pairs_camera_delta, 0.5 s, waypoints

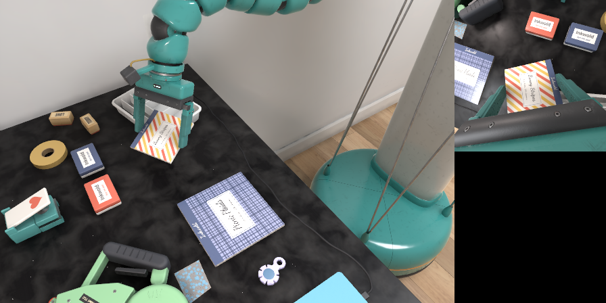R -141 -38 728, -15 89 43, -89 -31 33, 101. Camera 1333, -3 -67 -74

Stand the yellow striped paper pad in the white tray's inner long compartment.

position x=-15 y=-48 z=-4 rotation rx=-15.4 ry=+42.4 rz=+21.1 grip=-13
